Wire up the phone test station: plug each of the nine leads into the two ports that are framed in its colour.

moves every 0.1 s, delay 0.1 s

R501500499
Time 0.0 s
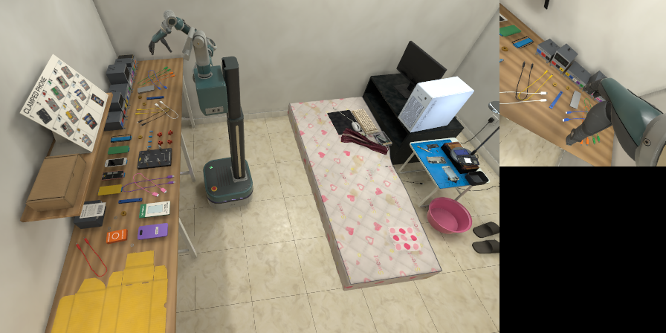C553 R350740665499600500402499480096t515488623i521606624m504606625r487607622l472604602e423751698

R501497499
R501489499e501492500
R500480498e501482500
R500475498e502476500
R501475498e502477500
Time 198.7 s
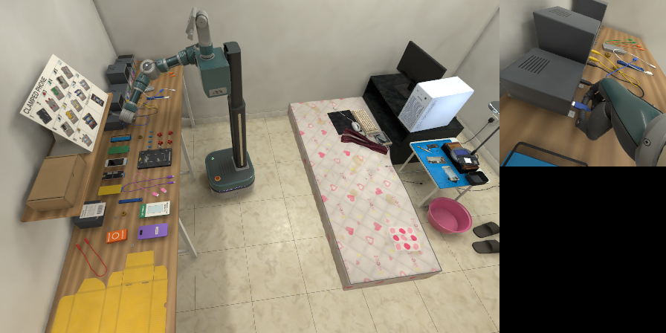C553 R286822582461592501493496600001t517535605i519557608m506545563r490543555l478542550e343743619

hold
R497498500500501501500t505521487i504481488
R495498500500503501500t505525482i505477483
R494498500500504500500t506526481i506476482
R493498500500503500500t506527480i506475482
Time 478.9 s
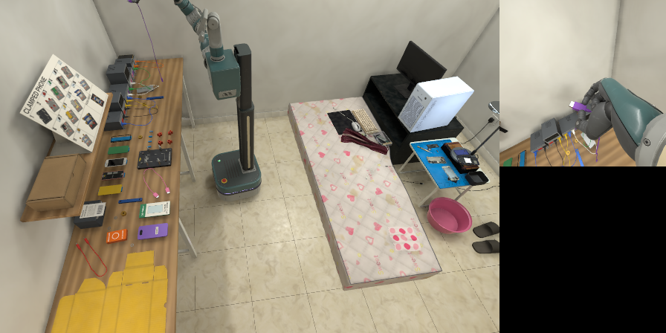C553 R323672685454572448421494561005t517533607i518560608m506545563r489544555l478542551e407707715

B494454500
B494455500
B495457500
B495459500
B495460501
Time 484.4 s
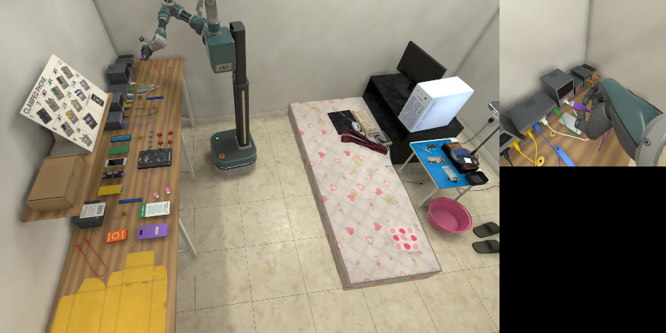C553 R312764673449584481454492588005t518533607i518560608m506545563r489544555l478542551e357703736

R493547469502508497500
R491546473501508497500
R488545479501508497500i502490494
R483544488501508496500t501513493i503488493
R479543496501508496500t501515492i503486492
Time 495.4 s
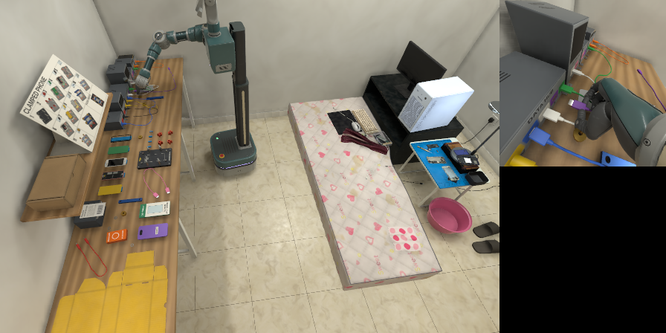C553 R285821668458591503487491599003t518534606i518559608m506545563r489543556l478542551e346739702

Rt500509496i501491496
R501499499
Ri502490495l501500500
hold
hold
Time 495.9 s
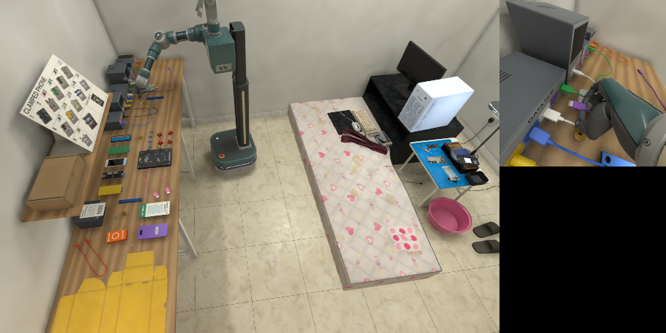C553 R285821668458591503487491599004t518534606i518559609m506545562r490543555l478542550e346739702

R495500498498502499500
R489501497496504497500
R486501496495505496500
R487501496495504497500
R491500498496503498500t502510495i502489494m500500501l500500501
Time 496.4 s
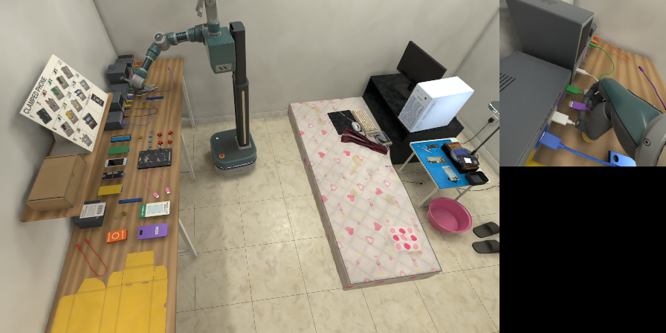C553 R280821667463593499493499600004t517534606i518559609m506545562r490543555l478542550e346740698

hold
Rt502512494i502487493
Rt502514493i503486492
Rt503517491i504483490
Rt503519489i504482488
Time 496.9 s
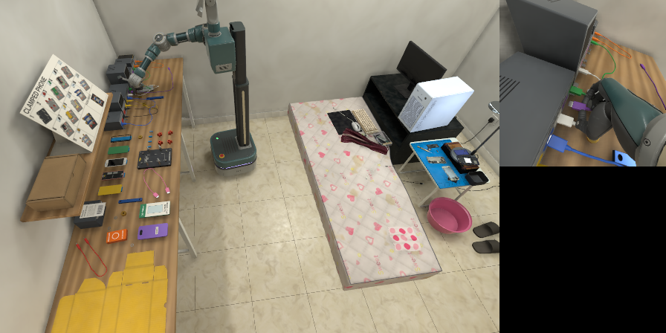C553 R279821667464593498494500600004t517534606i518559609m506545563r490543556l478542551e346741698

Ri504481488
hold
hold
R499500499500501501500
R497500499500503501500
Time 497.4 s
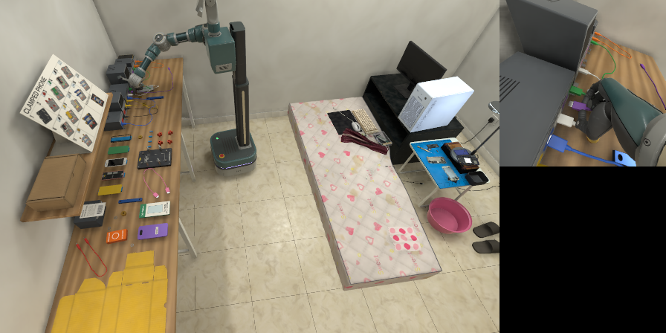C553 R279821667463593498495500600003t516534606i518559609m506545563r490543556l478542551e346741698

R495500499500504501500
R494500499500504501500
R494500499501503501500
R496501500501503501500
hold
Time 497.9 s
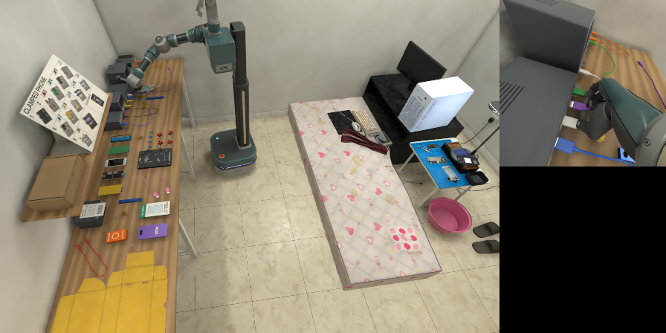C553 R277821666462592501501500600003t514534606i519559608m506545563r490543556l478542551e347742694

hold
hold
hold
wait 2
R500502501501500499500t506520488i504481487
R502502501501499499500
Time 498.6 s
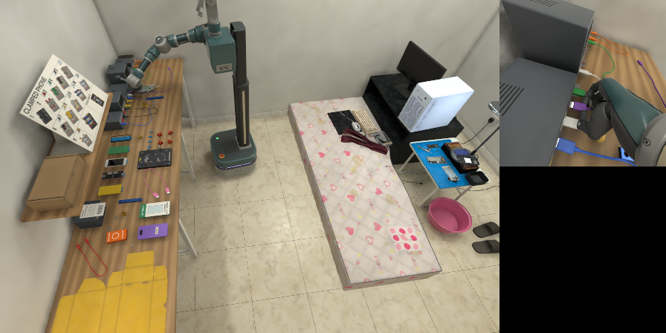C553 R277821666462592500501500600003t514534606i519559608m506545563r490543556l478542551e347742694

R505502501
R506501502501499500500
R505501501
hold
hold
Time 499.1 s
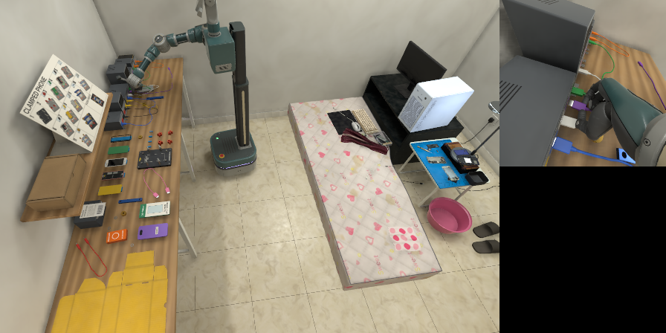C553 R278821667462593500499499600003t517534606i518558608m506545563r490543556l478542551e346741696

hold
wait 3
R501500500499498498500
R500500500498496496500
R498500500498496496500
R497500501499498497500
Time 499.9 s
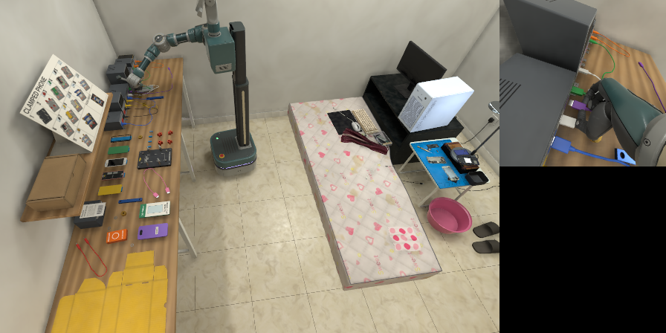C553 R278821667466594497496501600003t517534606i518558608m506545563r490543556l478542551e346741697

R496501500
R497501500500502500500
hold
hold
hold
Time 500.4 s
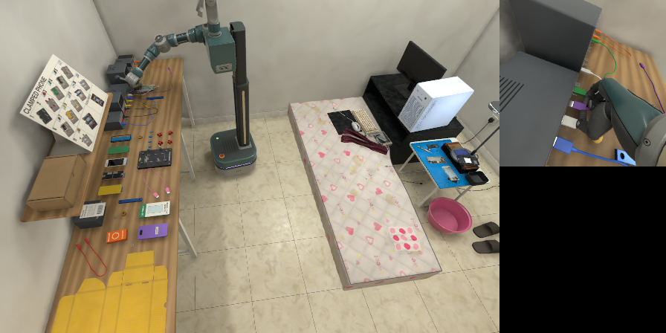C553 R277821667467594497496502600003t516534606i518558608m506545563r490543556l478542551e347741696

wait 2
R501501501500500500500
R503501501500499500500
R505501501500498500500
R507500502
R506500501500499500500
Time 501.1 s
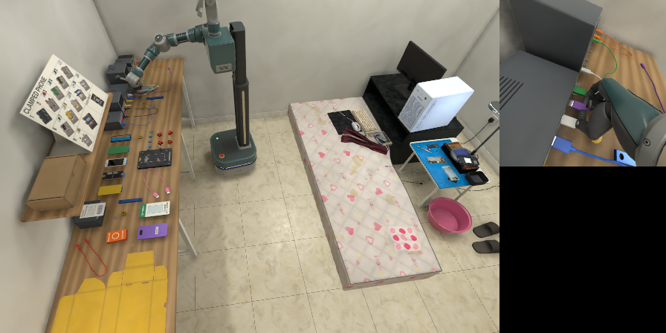C553 R278821667468594496494503600003t517534606i518558608m506545563r490543556l478542551e346741698

hold
Rt503518490i504483490
Rt503519489i504483489
Rt503518490i504484490m500500499l501500500
Rt502513493i503488493m500501498r500501499l500501499
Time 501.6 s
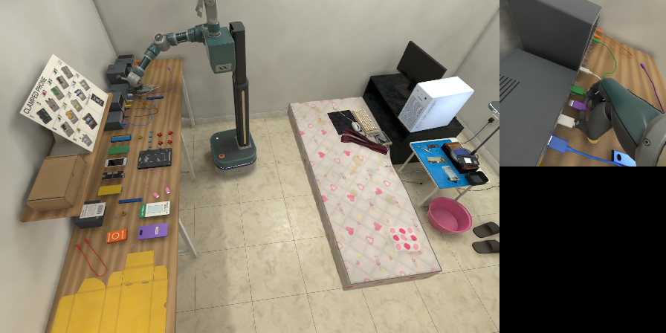C553 R279822667468595496494503600003t517534606i518558608m506545563r490543556l478542551e346740699

Rt501510496i502491496
Rm500501500r500500499
Rt501512494i498489494m500499501r500499500l501499500
Rt501510495i500491495l501499501
hold
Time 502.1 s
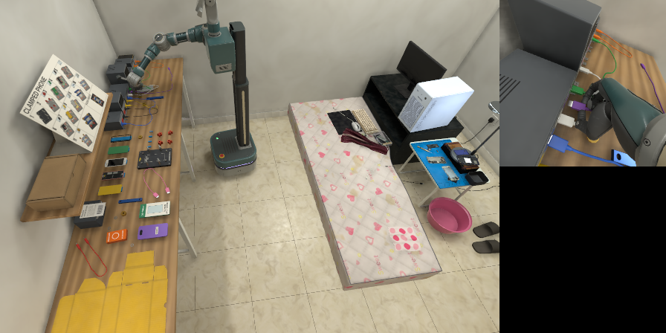C553 R279822667468595496494503600004t517534606i518559608m506545562r490543555l478542550e346740699

hold
hold
R501500500
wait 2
R499499500502501501500
R498498499503502501500t502511495i502489494
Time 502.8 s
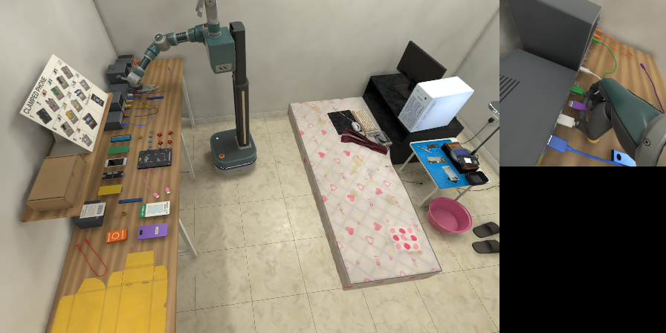C553 R279821667467594497495501600004t517533606i519559609m506545562r490543555l478542551e346741698

R497497498503502502500t502513494i502488493
R496498498502502501500t502515492i502486491
R496498499501503501500t501511495i501490494
R496498499t502511495i501489494
R496500499500501500500t503513494i500488494
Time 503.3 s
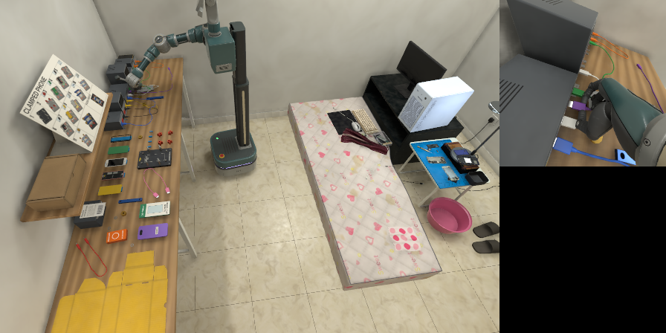C553 R277820667466594501499499600003t515534606i518559608m506545562r490543555l478542551e347742694

R498500500500501500500t504515492i502486492
Rt505517491i503485491
Rt504519490i501483490
Rt505520488i501482488
Ri503482489
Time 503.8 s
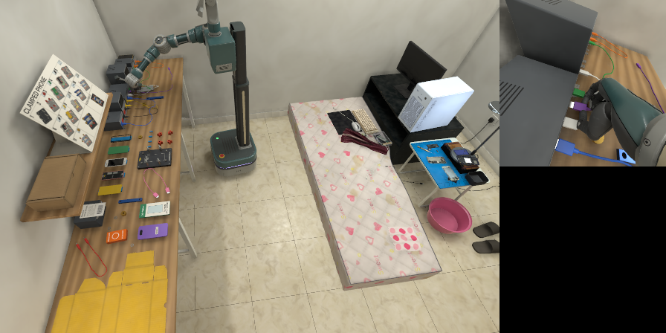C553 R277821667466594501500499600003t514534606i519558607m506545562r490543555l478542551e347742693

hold
hold
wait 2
R501500500500499500500
R503500500501498500500
R505500500501498500500
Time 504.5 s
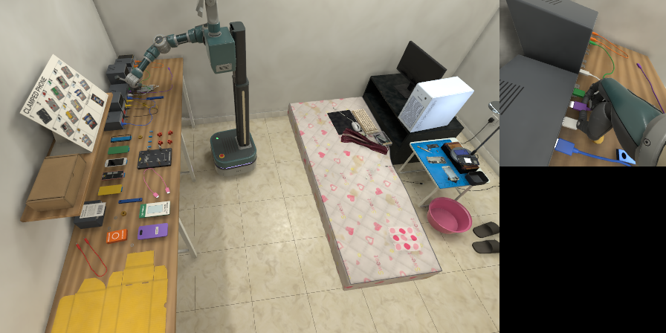C553 R277821667466594501498498600003t516534606i519558608m506545562r490543555l478542551e347742694

R507499500500498500500
R506499500
Rt502517491i502485492
Rt502512494i502489495m500501499r500501499l500500499
Rt502510495i501491495r500501500
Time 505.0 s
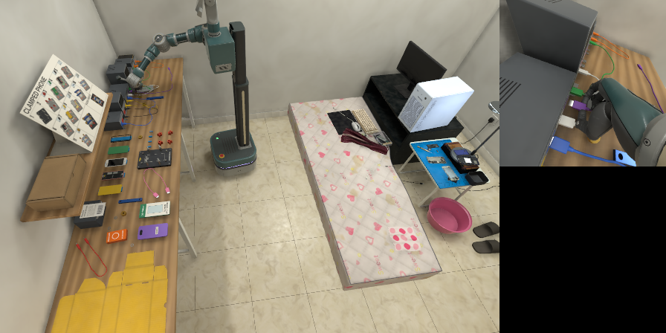C553 R279821667466594500496499600003t516534606i520559608m506545562r490543555l478542550e346741696

Rt502510495i500490495m500501500l501500500
Rm500500501l501500501
hold
hold
hold
R505498500502500500500
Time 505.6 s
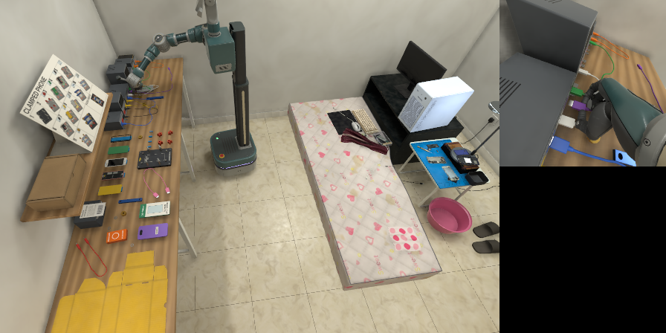C553 R279821667466594500496499600004t517534606i519559608m506546562r490544556l478542551e346741696

R511496501503500501500
R523492503504499501500
R534489505504499501500
R548488507504498502500t501511495i501489494r500499500
R558489510503497502500t501513494i502487493
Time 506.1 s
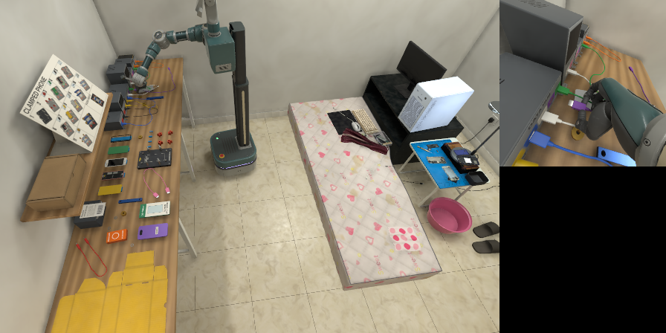C553 R292817669464593505495493600004t517534606i519559608m506546562r490544556l478542551e346736704

R565493511502496502500t501515492i502485491
R567499512501497502500t502517491i503484490
R566508511501497502500t503519489i499483488
R560515510501497502500t505521488i501481488
R546520507500498501500i504481488
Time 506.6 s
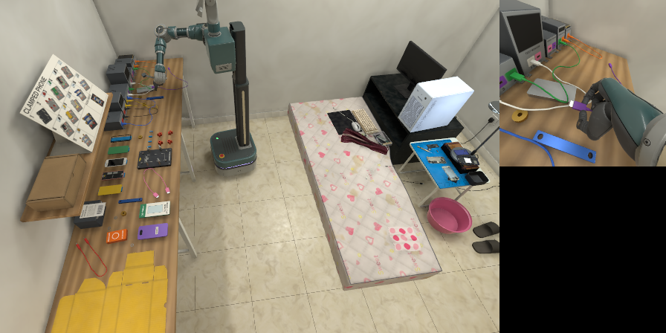C553 R323818674459591504488491599003t515534606i519558608m506546562r490543556l478542551e347736715

R532523505500499500500
R517521503t504517491i503485491e501511496
R507517500t503512494i502489494m500500499r500501499l500500499
R501510499500500500500t502511495i502490495
R501505499t502510495
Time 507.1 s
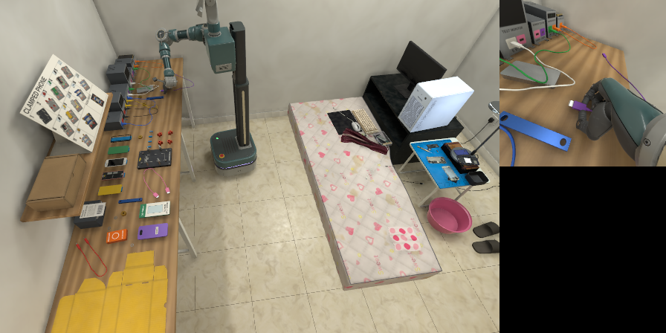C553 R332827676459591503487491599004t516534606i518559608m506546562r490544555l478542550e348742714

Ri502490495m500500501l500500501
R501500499r500499500
hold
hold
Rt501505498i501495498
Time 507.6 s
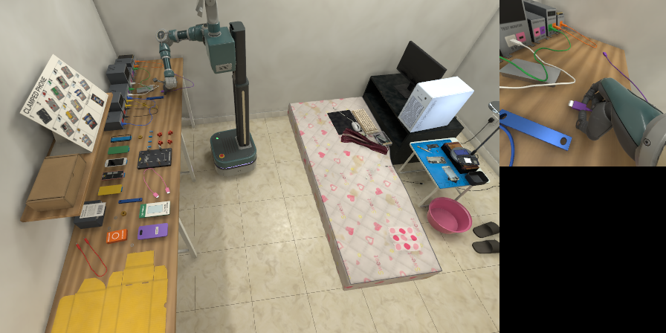C553 R332827676459591503487491599004t516534606i518559608m506546563r490543555l477542551e348742714

Rt500500501i500499500r500501500
Rt500499500i500501500
Rt500498500i500501499
Rt500497500i500501499
Rt500496501i500502499
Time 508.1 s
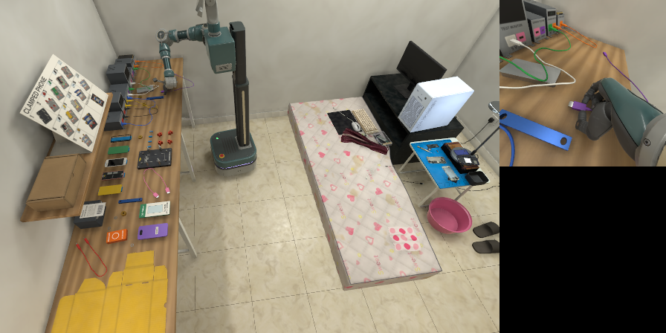C553 R332827676459591503487491599007t516532606i518561609m506546563r490544555l477542551e348742714

Rt500493501i499506499m500499504r500498503l501498502
Rt501493501m500499506r500499503l500499503
Ri499503500m500500506r500499505l500499504
Rt501496501m500500506r500497505l501499503
Ri500499500m500499505l502498504
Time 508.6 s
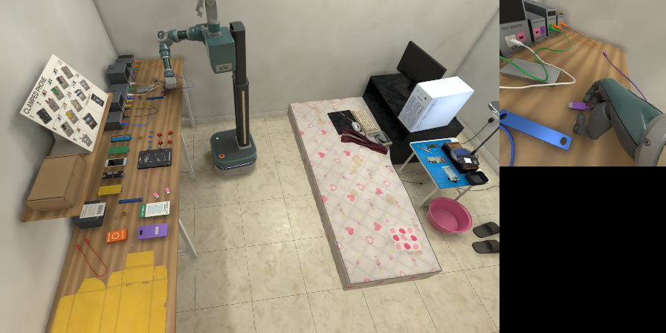C553 R332827676459591503487491599016t517526606i517567608m506545570r490542561l478540555e348742714

Rm500499504r500499504l501499503
Rm500499503r500501503l501499503
Rr500500502l500500502
Rt500499501r500500502
R501499500t500500501l500500501
R501497500
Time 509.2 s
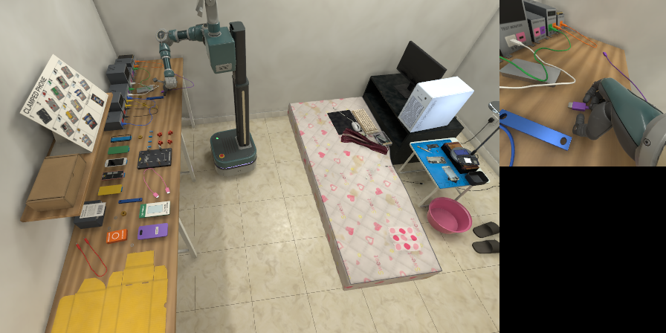C553 R332827676459591503487491599015t517525606i517566608m506543574r490540566l479539559e348742714

R501493499500500501500
R503488498t500502499
R506484497t500503499
R508483496
R508484496
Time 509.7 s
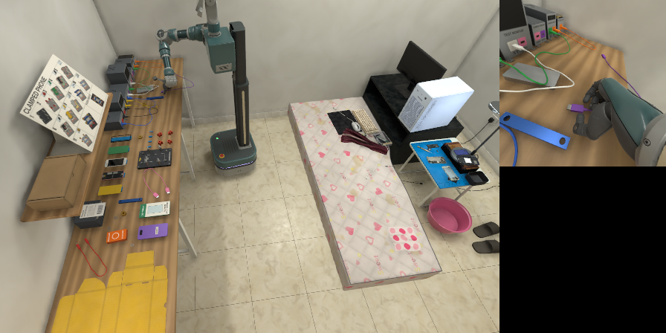C553 R333821675458591503487491599013t517527606i517566608m506543574r490540566l479539559e347739715

R508488496
R507493497
hold
hold
hold
